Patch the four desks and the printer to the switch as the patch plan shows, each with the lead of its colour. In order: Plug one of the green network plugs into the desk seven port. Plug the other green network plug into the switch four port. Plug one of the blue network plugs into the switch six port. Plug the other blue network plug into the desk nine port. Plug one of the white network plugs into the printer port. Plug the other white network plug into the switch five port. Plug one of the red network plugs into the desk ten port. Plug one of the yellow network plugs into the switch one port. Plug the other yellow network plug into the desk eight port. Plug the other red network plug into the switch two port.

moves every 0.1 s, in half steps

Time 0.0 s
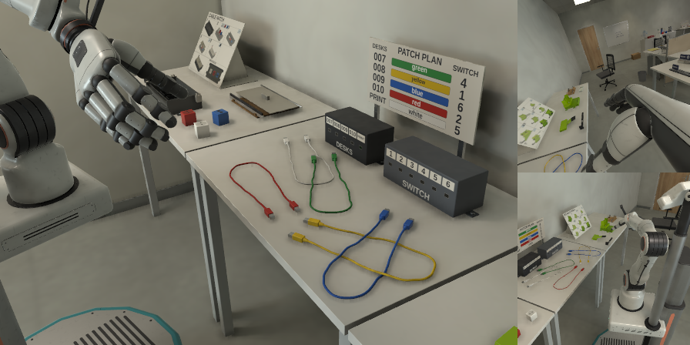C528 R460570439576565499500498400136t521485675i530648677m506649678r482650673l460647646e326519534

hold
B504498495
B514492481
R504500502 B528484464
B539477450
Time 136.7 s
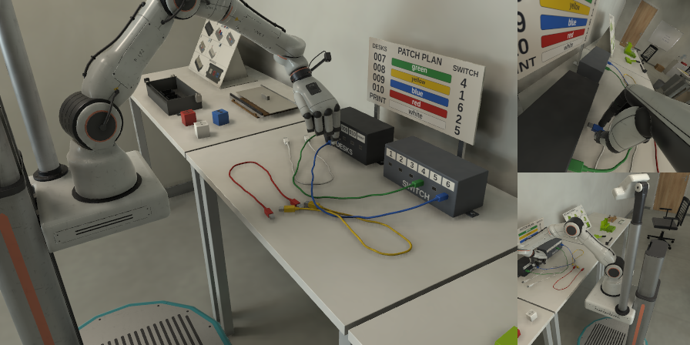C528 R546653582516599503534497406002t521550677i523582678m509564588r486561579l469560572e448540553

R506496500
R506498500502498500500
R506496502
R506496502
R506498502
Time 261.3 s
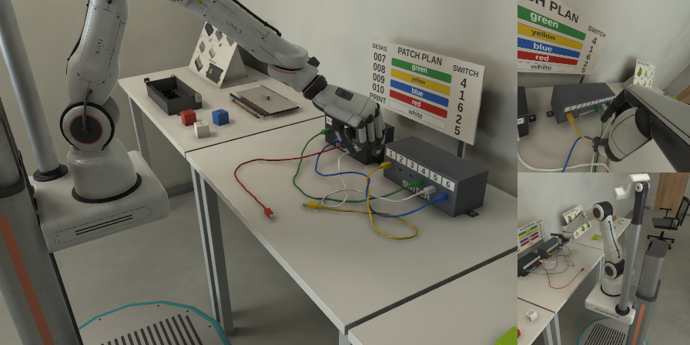C528 R557635521520598509590485460023t521536676i521597678m509562605r486557594l470556584e429517515

R480498478498462496500
R480500480498462498500
R480500480500462500500
R480502480498462500500
R480502480498464502500
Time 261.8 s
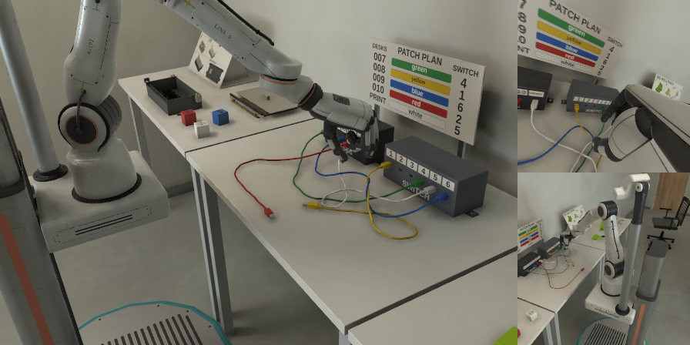C528 R552635516517598513599484496023t521536676i521597678m509562605r486557594l470556584e426516510

R482502480498464504500
R482504480498462504500
R484506482498462506500
R484506482498464506500
R484508484496464506500
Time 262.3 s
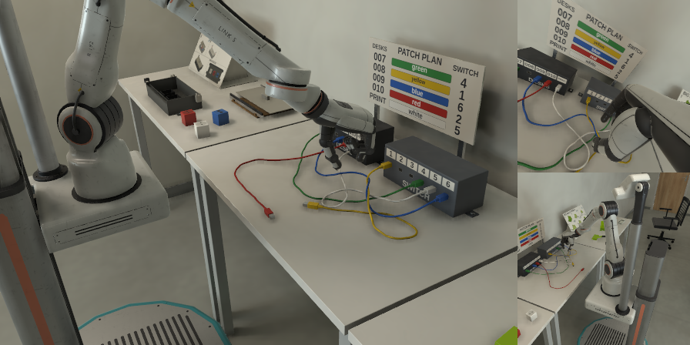C528 R547637512508599515595488530023t521536676i521597678m509562605r486557594l470556584e430517505

R484510484496462506500
R486510486496462508500
R486512488496464508500
R486514490496464508500
R486514490498464508500
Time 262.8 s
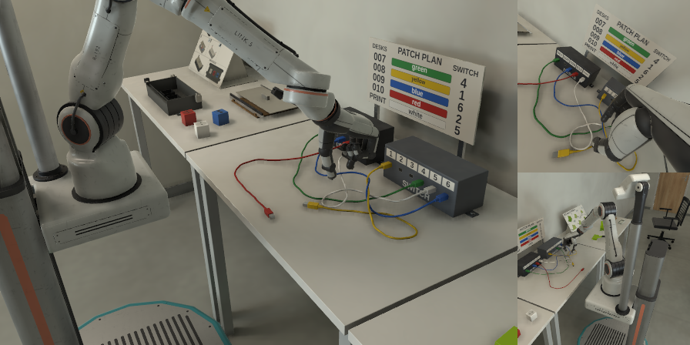C528 R542640508497599511579496562023t521536676i521597678m509562605r486557594l470556584e438522500

R486516492498462506500
R486520494498462506500
R490522496500466504500
R494524496500468504500
R496520496500476502500
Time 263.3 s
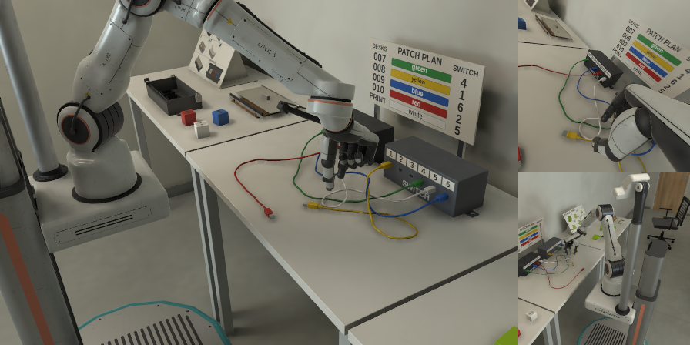C528 R538646506489599507554500584023t521536676i521597678m509562605r486557594l470556584e448529496

R496516498500482502500
hold
hold
R498498500500500500500
hold
R496500502
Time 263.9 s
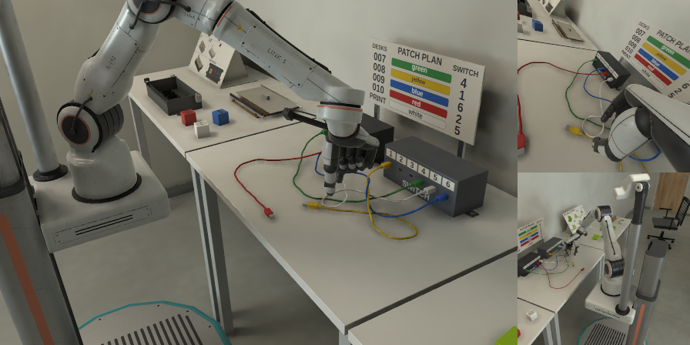C528 R538648506487599506546500589023t521536676i521597678m509562605r486557594l470556584e451531496

R484502504
R470508508500500498500
R456522510
R450534508500502500500
R456546506
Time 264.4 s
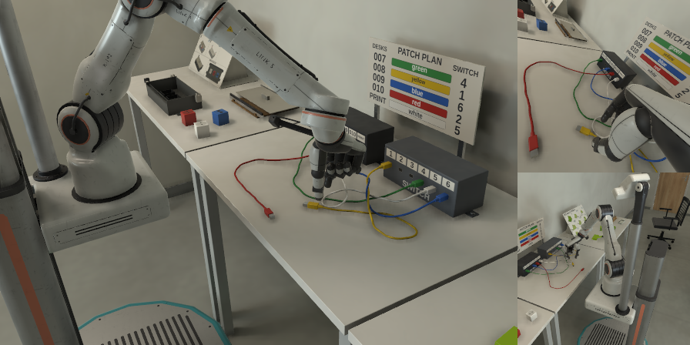C528 R530653507488599507547500588023t521536676i521597678m509562605r486557594l470556584e447528496

R470546504
R484540502
R494526500
R496514500
hold
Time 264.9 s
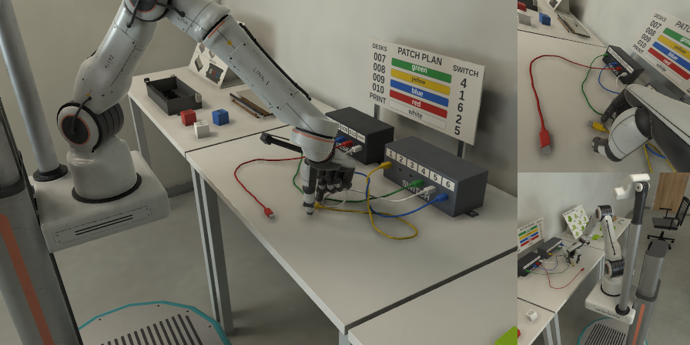C528 R526663508488599507547500588023t521536676i521597678m509562605r486557594l470556584e449530495

hold
hold
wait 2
R498500500
R498502502
R498504502
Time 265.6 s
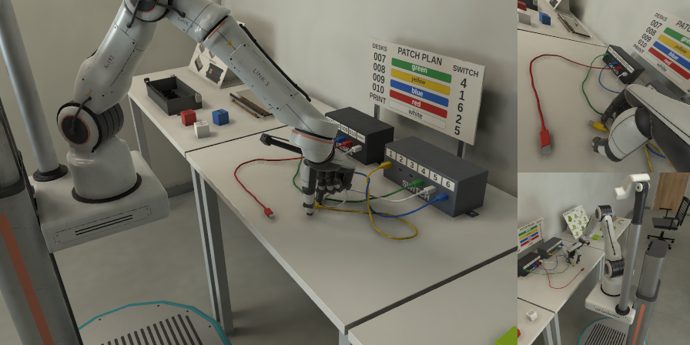C528 R526663508488599507547500588023t521536676i521597678m509562605r486557594l470556584e450530495

hold
R498502500
R498504500
R498504500
R498498500
Rt500499500
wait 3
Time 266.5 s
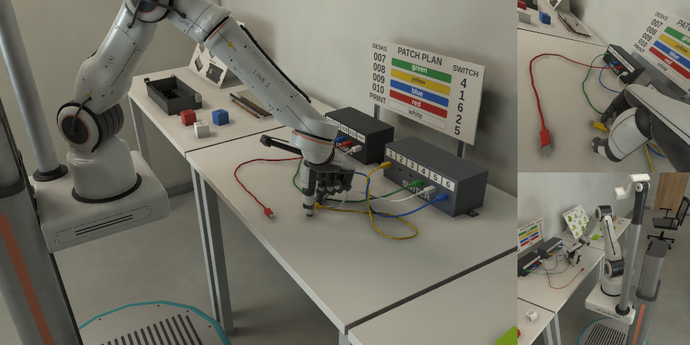C528 R526664508488599507547500588023t521536676i521597678m509562605r486557594l470556584e450530495

hold
R500498504t500502500i500496499
R502498508t500504500i500494499
R502498510t500504500i500494500
R502500510t500504500
Rt500503500i500496500
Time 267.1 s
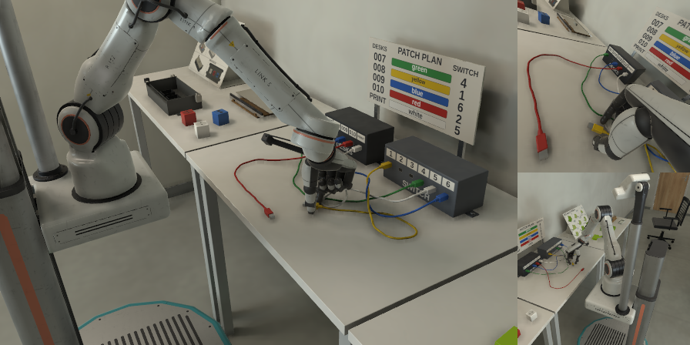C528 R527664510488599507547500588016t522540676i522591678m509562605r486557594l470556584e450531496

Rt500503500i500495500
R498500500t500504500i500495500
Rt500504500i501495500
Rt500504500i501495500
Rt500504500i501495500
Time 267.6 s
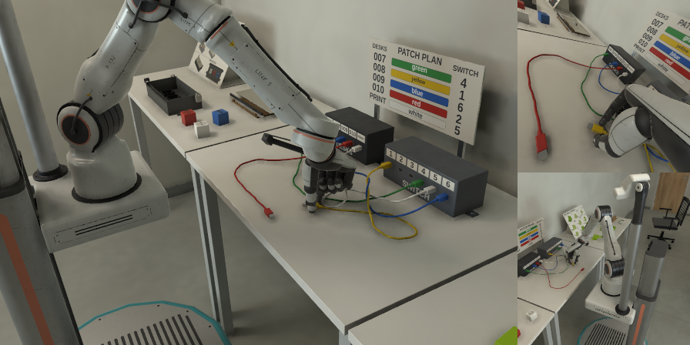C528 R527664510488599506547500588008t522544677i523584678m509562605r486557594l470556584e450531496

Rt499504500i500495500
Rt499505500i500495500
Rt499505500i500495500
Rt500504499i501496499
Rt501512496i502488495m500500497r500501497l500500497
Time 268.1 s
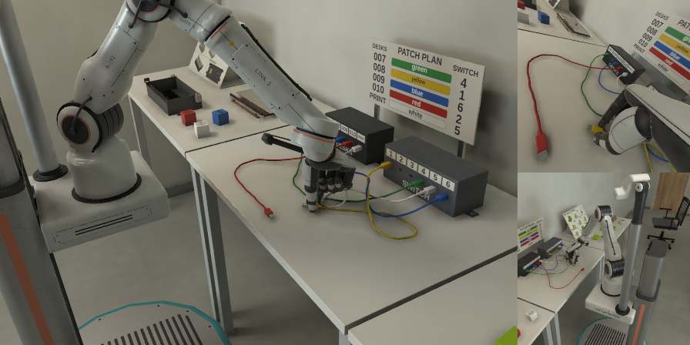C528 R527664510488599506547500588003t521547677i523580679m509562605r486557594l470556584e450530496

Rt502519493i503481492m500499495r500500496l501500496
Rt502521493i503480492r500500496
Rt502521493i504480492m500500495r500500496l501501496
Rm500500496r500500496
Rm500500496r500501496l501501497
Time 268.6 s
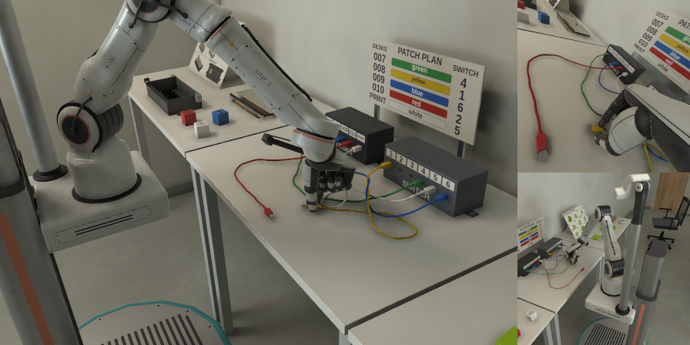C528 R527664510488599506547500588000t522549676i524579678m509562597r486557587l470557578e450531496

Rm500500496r500501496l500501497
R496488504
R494470510500498500500m500500496r499501496l500501497
R494452518500504500500m500500496r499501496l500501497
R496446526502516500500
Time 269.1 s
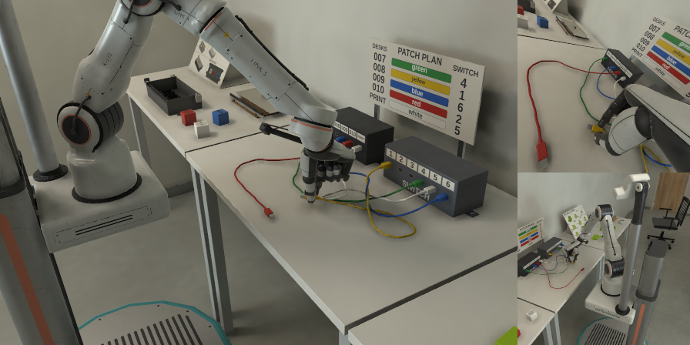C528 R526657513488599507550500587001t522549676i524579678m509562592r486558581l469559574e447528498

R498450532502526498500m500501497r500502498l500501498
R500460536502532498500
R502468536502536498500
R502476536502538498500m500501499r499502499
R502480538502538498500
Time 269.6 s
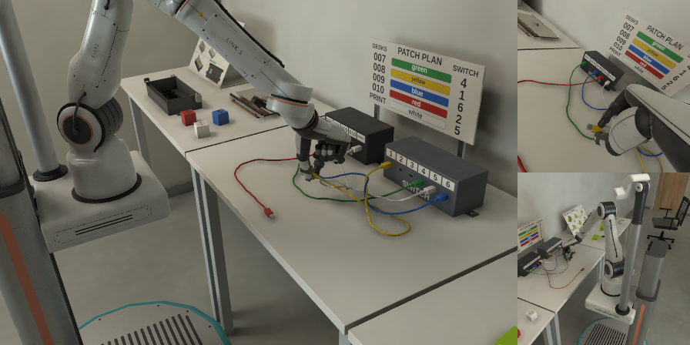C528 R527648523492599512575498566001t522549676i524579678m509564589r486561580l469559572e434519504

R502482538502536496500
R502484540502536496500
R500486542502536496500
R500488542502536496500
R502488542502536496500
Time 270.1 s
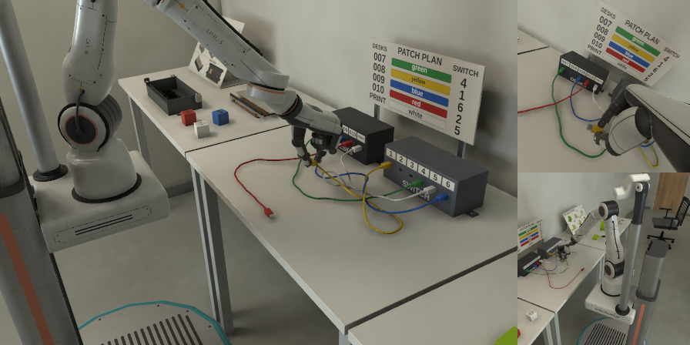C528 R528645534499599515593495537002t522549676i524579678m509564589r485561579l469559572e424515510

R502490544502538498500t503520494
R502492544502538498500
R502494544502536498500
R502494544502536498500
R504494546502536498500
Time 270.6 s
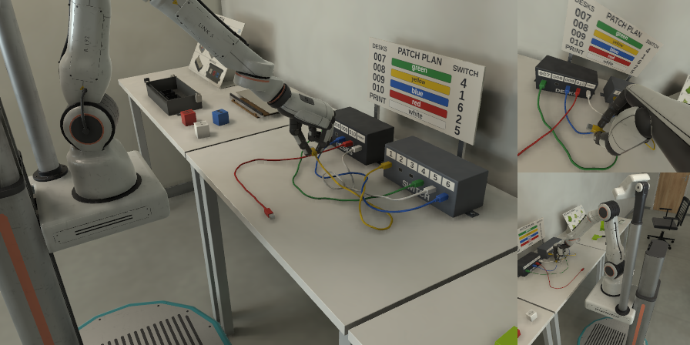C528 R530643546506598516600493502002t522549676i524579678m509564589r485561579l469559572e418513515

R504494546502536500500
R504496546502536500500
R504500546502536502500
R506498546502536502500
R504500544500536502500
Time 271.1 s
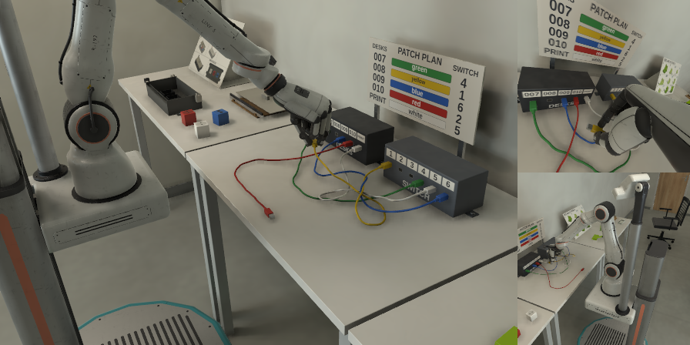C528 R532643558511598515594495467002t522549676i524579678m509564589r485561579l469559572e420514522

R504502544500536502500
R504502544502536502500
R506502542502536502500
R506504542500536502500
R506506542500536504500
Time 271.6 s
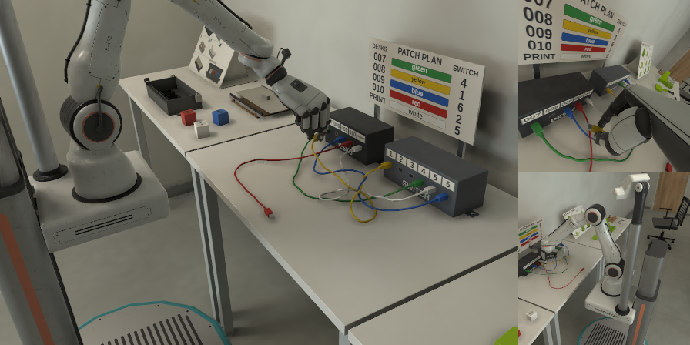C528 R533644569514598512577496437002t522549676i524579678m509564589r485561579l469559572e427518532

R506506542500536504500
R508506542500536502500t504521493
R508508542500536502500
R508512538500536502500
R508516538502538502500
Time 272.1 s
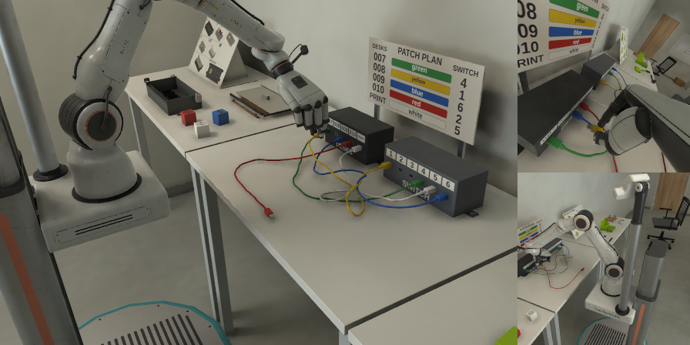C528 R535647580516599506551497414002t523549676i524579678m509564589r485561579l469559572e436527545

R512518536502534500500
R520522536500528500500
R524522534500520502500
R524522530500510502500
R516512518
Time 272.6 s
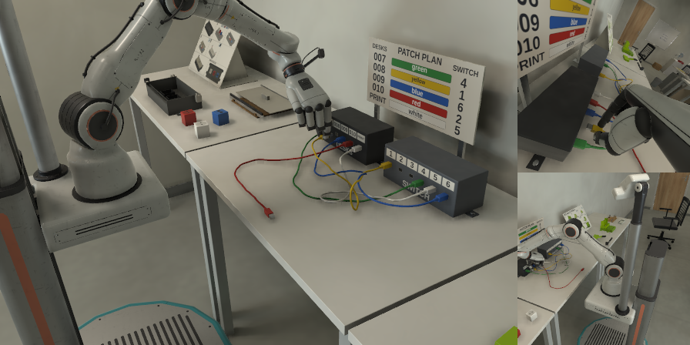C528 R541653590516599503532497405002t523549676i524579678m509564589r485561579l469559572e446541556

R508504508
hold
hold
hold
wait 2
R500496496
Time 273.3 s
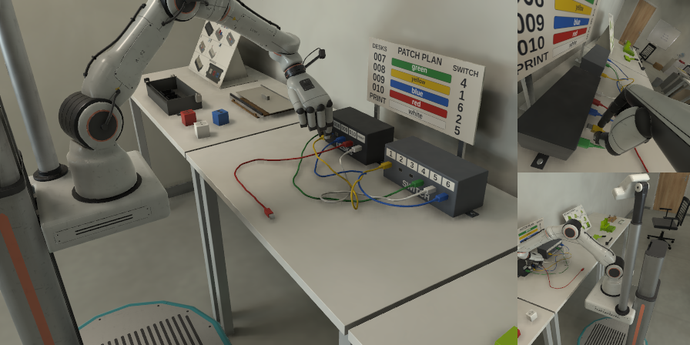C528 R542653590516599503533498406002t523549676i524579678m509564589r485561579l469559572e447542557

hold
hold
hold
R500498500500502498500
R504500500500504498500
R506500502500504500500
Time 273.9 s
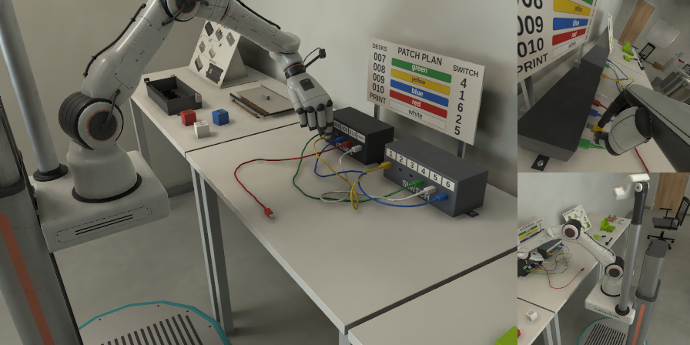C528 R542653590517599503532497405002t523549676i524579678m509564589r485561579l469559572e447542558

R506500502500504500500
R504500502500504500500
R504498502
R506498500
R506498500
